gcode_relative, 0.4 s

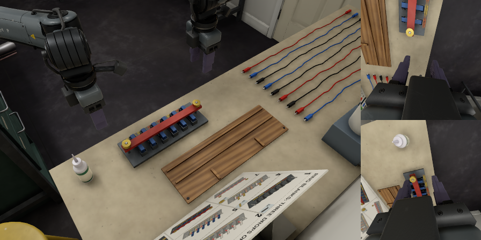R 279 -168 176, 1 0 -100, -100 -8 -1, 50. L 229 171 176, 0 0 -100, -99 -11 0, 50. Base. Camera 747 -177 710, -53 28 -80, 47 88 0

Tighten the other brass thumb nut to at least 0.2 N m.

T1 G91 G1 X-0.1 Y-0.6 Z1.1 A0.0 B0.0 C0.6 S50.3
T2 G91 G1 X-1.3 Y0.0 Z0.3 A0.1 B-0.2 C0.5 S49.9
